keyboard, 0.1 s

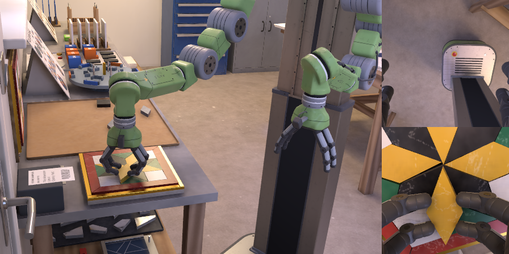R -158 641 1130, -1 100 0, 100 1 -8, 24, tips 18 -21 130, 18 19 131, -18 19 131, -18 -20 131. L 335 545 1092, 0 100 0, -76 0 65, 126, tips 18 74 147, 18 -74 147, -18 -74 147, -18 74 147. Base. Camera 682, 2 40 92, 100 -5 0

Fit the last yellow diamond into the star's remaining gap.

R> f3 x14
